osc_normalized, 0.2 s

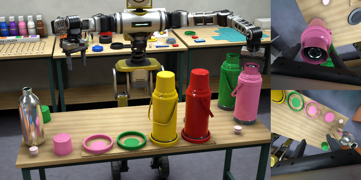R 493 -380 410, 0 0 -100, 59 -81 0, 68. L 463 532 318, -18 13 -98, -55 -83 0, 97. Base. Camera 2063 -329 973, -90 13 -41, 15 99 -1

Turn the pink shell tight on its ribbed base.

[0.000, 0.000, 0.000, 0.000, 0.000, 0.000, -0.24, 0.002, -0.001, 0.002, -0.087, -0.184, 0.361, -0.77, 0.000, 0.000, 0.000]
